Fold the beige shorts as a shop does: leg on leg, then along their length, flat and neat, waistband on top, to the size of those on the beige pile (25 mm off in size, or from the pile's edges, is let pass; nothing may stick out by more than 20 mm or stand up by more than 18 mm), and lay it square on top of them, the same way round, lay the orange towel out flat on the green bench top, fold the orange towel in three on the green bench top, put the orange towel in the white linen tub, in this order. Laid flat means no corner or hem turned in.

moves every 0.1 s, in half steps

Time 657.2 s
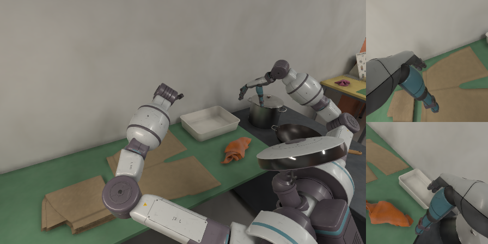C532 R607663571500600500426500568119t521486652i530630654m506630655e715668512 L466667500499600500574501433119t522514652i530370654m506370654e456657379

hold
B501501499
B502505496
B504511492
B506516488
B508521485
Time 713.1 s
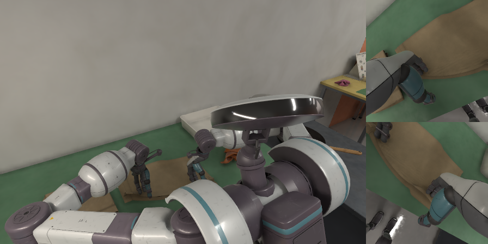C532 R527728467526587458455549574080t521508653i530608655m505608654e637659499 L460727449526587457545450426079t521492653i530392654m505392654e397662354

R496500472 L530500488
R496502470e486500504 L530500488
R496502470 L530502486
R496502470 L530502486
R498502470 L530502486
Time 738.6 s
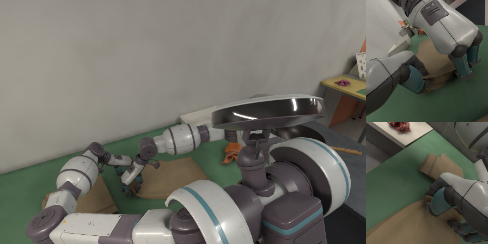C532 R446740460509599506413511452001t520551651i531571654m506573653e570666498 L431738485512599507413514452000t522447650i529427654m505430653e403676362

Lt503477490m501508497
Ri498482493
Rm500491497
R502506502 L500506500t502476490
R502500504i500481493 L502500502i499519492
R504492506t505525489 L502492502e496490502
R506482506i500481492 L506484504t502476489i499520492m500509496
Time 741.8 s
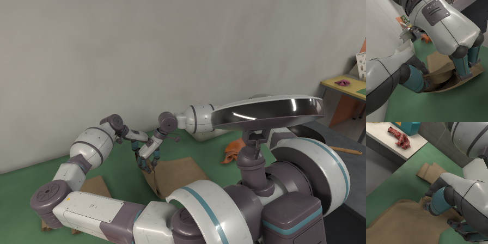C532 R466708472504600503413505452000t521551651i531570654m505572653e596651505 L451707496506600503413506451000t523447651i531427654m505432653e404661377

R530472514498500502500 L532472519500500502500
R532474517e538486503 L532472519500500502500e508480526
R532476519e536484503 L532474519500500502500
R532476517e532488501 L532476517498500502500
R530480516498500500500e534492501 L530480516
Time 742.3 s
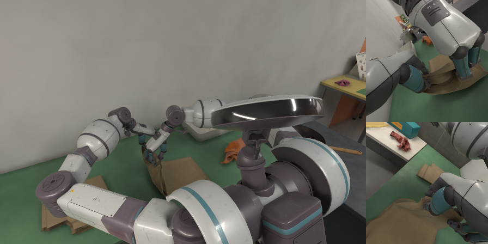C532 R474702476503600502413504452000t521551651i531570654m505572653e605648506 L459701501504600502413505451000t523447651i531427654m505432653e406657383

R528478516498500502500 L530478518500500502500
R530484516 L530484516
R528482516500500502500 L528480516500500502500
R528484514 L528482516
R528486514498500502500 L528486516498500502500
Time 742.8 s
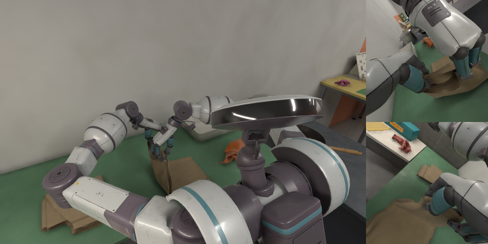C532 R482697480501600502413502452000t521551651i531570654m505572653e614647505 L467695505502600501413503451000t523447651i531427654m505432653e408655390

R532488519 L532488519498500504500
R538490521498500502500 L540490523498502504500e517482532
R544500523496500504500 L544500525498500506500
R546510525496500508500t504527488e560512487 L546508525496500508500
R540518521496500508500e556514487 L540518521496500508500
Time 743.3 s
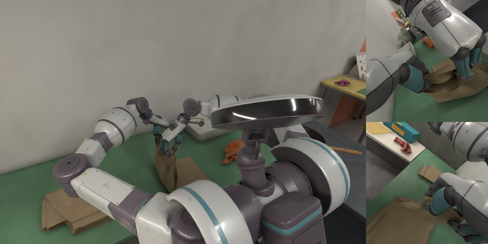C532 R492696486497600499412497452000t521551651i531570654m505572653e626648503 L477695511498600499413497451000t523447651i531427654m505432653e414651399

R532514519496500506500e544510489 L534514519498500506500
R530518516496500504500e538512489 L530518516498500506500i498520492
R530518516496500506500e540514487 L530516516498500506500
R532520519496500508500e540514487 L532520519496500508500
R534522519496500506500 L534522519496500508500t502475489m501507497
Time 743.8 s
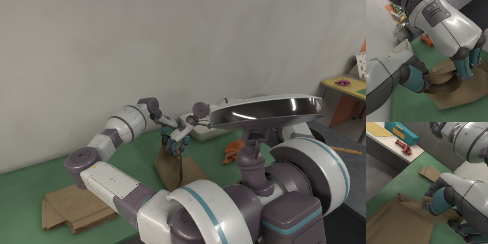C532 R499700490492600496413491452000t521551651i531571654m505572653e637652500 L484699515493600496413492451000t523447651i531427654m505432653e420651407

R536524519496500506500 L536522519496500508500
R534524519496500508500 L534522519498500508500
R534526519496500508500 L534526519496500508500i498521492
R534528519496500508500 L536528519496500508500t502475488m500508496
R534528519496500508500 L536528519496500508500e533496533
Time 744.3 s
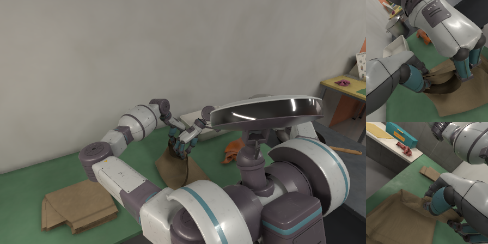C532 R508706495485599492414483452000t521551651i531571654m505572653e648656495 L493705520486599492414484452000t523447651i531428654m506432653e428651416

R534528519496500508500 L536530519496500508500t502474488
R534530519496500508500 L532528519498500508500
R534532517496500508500 L534530517496502508500
R532530517496500508500 L532530519496500510500
R530530516496500508500 L532530519496500510500
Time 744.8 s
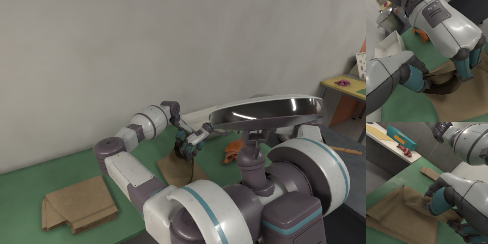C532 R517715500477597488415474453000t521551651i531571654m505572653e656661490 L502713525478597487416474453000t523447651i531428654m505432653e438652425

R530532516494500508500e524510484 L530532516496500510500
R528532516494500510500e522510484 L530532514496500508500
R526530516496500510500 L528530514496500508500
R526532514496500508500m501491496 L524530514496500510500
R524530512494500508500 L524530512496502510500
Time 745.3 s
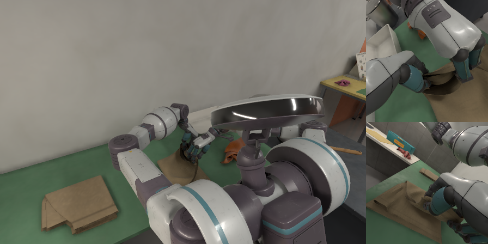C532 R524723504469594484418465455000t521551651i531571654m505572653e662664486 L509722529470594483418465454000t523447652i531428654m505432653e449653432

R522530512494500510500 L524528512496502510500e542498525
R520528510496500510500 L520526512496500510500e540496525
R518528510496500510500 L520524510496500510500
R516526508496500510500 L518526508496500510500
R514524508494500510500 L514524508496500510500
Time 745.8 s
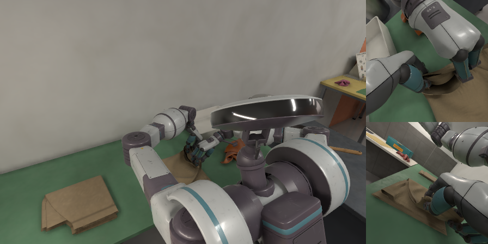C532 R528730506462590480421457456000t521552651i531571654m506572653e665670482 L514728531463590479421457456000t523447652i531428654m505432653e459653438

R512524506494500510500 L512522506496500510500
R508520504494500510500 L510518504496500510500
R504510502 L504510502
R502504500 L502504502498500502500
L498500500
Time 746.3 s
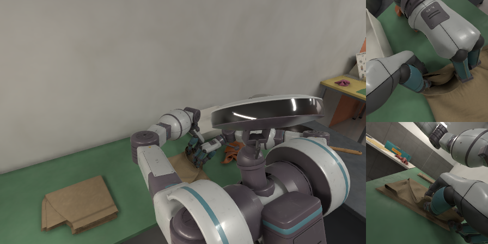C532 R531734507456586476424449458000t521552651i531571654m506572653e665673481 L516733532456587476424450458000t523448652i531428654m505432653e466654441

hold
hold
hold
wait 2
R500498500 L506502502
R502498500t503519492i498484493m501493497 L512506504t501480492i498517494m501505498
